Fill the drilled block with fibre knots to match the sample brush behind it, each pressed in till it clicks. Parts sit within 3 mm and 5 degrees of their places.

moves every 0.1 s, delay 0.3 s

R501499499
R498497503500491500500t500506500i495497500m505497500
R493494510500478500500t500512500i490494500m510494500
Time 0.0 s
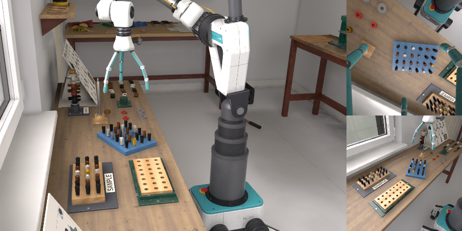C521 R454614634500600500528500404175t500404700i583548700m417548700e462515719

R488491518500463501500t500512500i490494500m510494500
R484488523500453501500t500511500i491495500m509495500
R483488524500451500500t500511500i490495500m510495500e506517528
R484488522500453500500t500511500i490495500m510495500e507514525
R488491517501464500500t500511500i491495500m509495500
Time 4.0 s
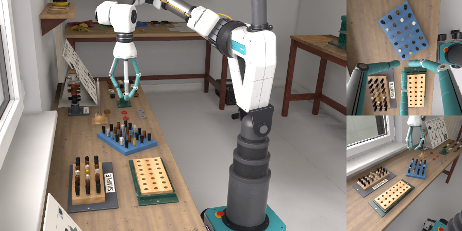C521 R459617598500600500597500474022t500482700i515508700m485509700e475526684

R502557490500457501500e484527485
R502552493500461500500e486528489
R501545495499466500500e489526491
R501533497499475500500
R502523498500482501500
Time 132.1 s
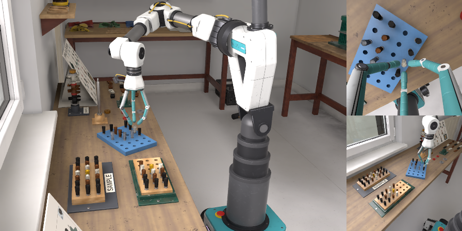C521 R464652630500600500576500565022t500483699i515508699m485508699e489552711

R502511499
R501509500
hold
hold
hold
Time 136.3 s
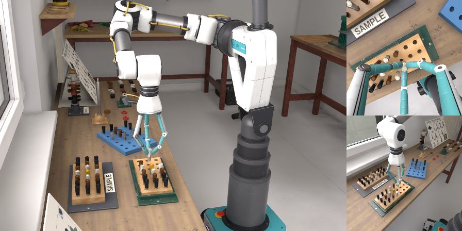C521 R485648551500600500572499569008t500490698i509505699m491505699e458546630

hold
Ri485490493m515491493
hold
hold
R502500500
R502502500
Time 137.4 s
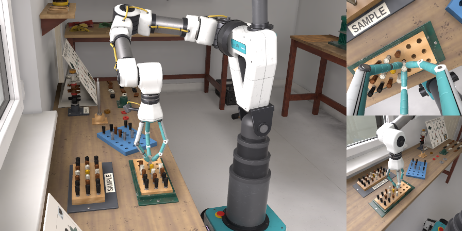C521 R485653551500600500572500569008t500489698i509505699m491505699e458548629

R501505500
R501502499
hold
hold
hold
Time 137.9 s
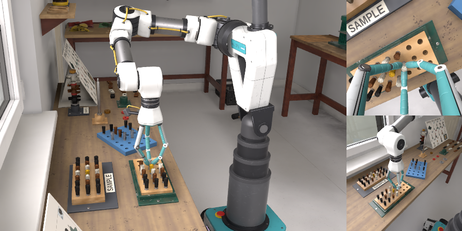C521 R485656551500600500572500569008t500489698i509505699m491505699e458549629

Rt500505498i492495497m507495497
Rt500501500i500500501m500500501
Rt500499500i501500500m499501500
Rt500499500i501501500m499501500
Rt500498500i502501499m499501499
Rt500497500m498501500
Ri502501500m498501500
Ri502501500m497501500
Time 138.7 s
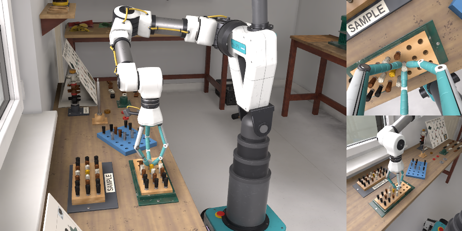C521 R485656550500600500572500569012t500487699i511506699m489506699e458549629

R501495500t500499500i502501500m497501500
R501486500t500498500m498501500
R498478506500496501500t500498501i501501501
R492473517500491501500i501501501
R485477533500485500500
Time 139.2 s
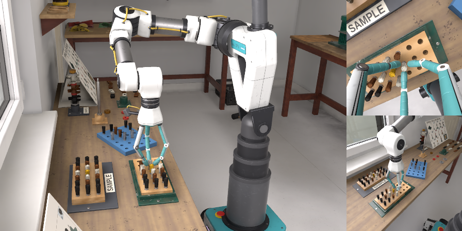C521 R485654551500600500572500569019t500484699i514508699m486508699e458549629

R477486547500480500500
R473494557501477500500
R471499561501476500500e508500567
R470499561501476500500
R470499561500475500500
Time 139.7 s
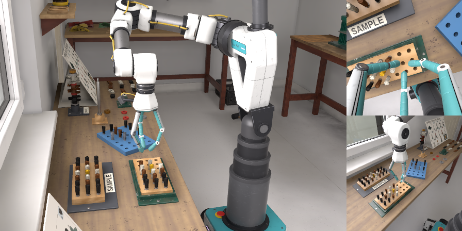C521 R477646565500600499555501583021t500482700i515509700m485508699e459545647

R470499561500475500500
R470499561501475500500
R470499561501475500500e526506560
R470499561501475501500e529505557
R472501558501477501500e529507551
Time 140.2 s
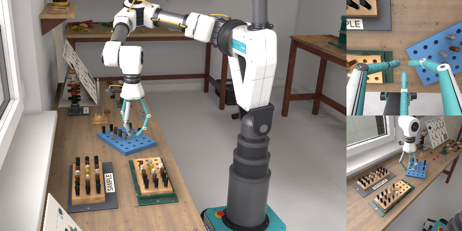C521 R464647591500600499522501598021t500482700i515509700m485508699e466546676

R475504552501479501500e526509542
R481508540501482500500e520510531
R488513525501487500500e512509519
R494512512500492500500e505506507
Re502504503
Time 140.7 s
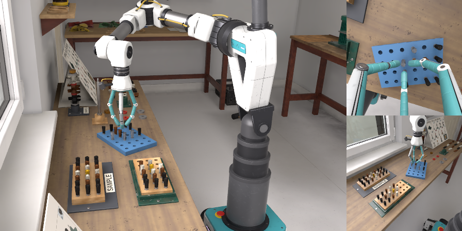C521 R452648615500600500489500599021t500482700i515509700m485508699e477549697

hold
hold
hold
R501503499
R501507499
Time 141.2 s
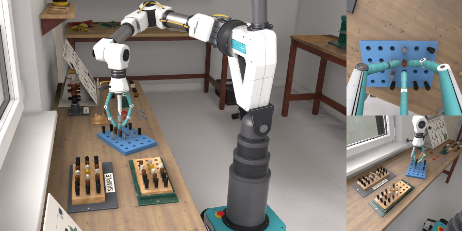C521 R450651618500600499482501598021t500482700i515509700m485508699e478551699

R501511499
R501513499
R501512499
R501510500
R501506500
hold
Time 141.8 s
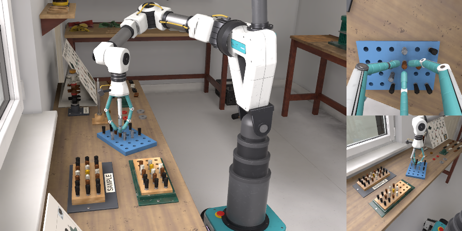C521 R450656618500600500482501598021t500482700i515509700m485508699e477553698

R501500499
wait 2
Rt500505500i495497500m504498501
hold
Rt500506500i495497500m504498500
Rt500502499i498499499
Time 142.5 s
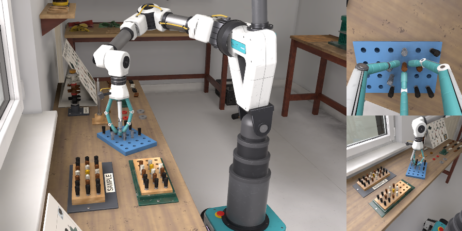C521 R450658618500600499482501598021t500483700i515509700m486508699e477553697

Rt500506498i492496497m508495497
Rt500511496i486492494m514492494
Rt500514495i483490493m518490492
hold
R501494500
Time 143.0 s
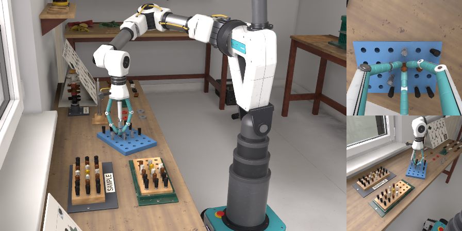C521 R450658618500600499482501598009t500489699i509505699m490506699e477553697

R501485500t500512496
R502471498500501500500
R504457496500503500500
R510454485500505500500e501481498
R520461469501508500500
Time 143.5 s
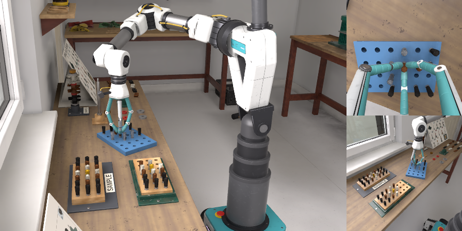C521 R450655619500600499482501598007t500490699i508505699m491505699e478552698

R529476454501510500500
R535488444501512500500
R537495441500512500500e473491451
R539498440500512500500e474490447
R539499440500512500500e475493443
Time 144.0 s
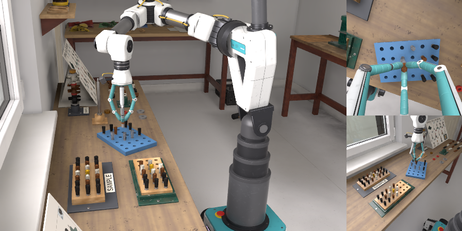C521 R457641608500600500492500600007t500490699i508505699m491505699e473545690

R539499440499512500500e479493440
R538500441499512499500
R537498441499512500500
R539501441500512500500
R538504441500512500500t500511496i485489493e492500432
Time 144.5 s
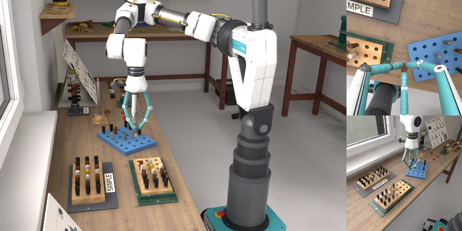C521 R473640583500600500510500599007t500490699i508505699m491505699e462540663

R534511446500511500500e496504435
R529519455499510500500
R521524468499508500500
R512525482499506500500
R505518493
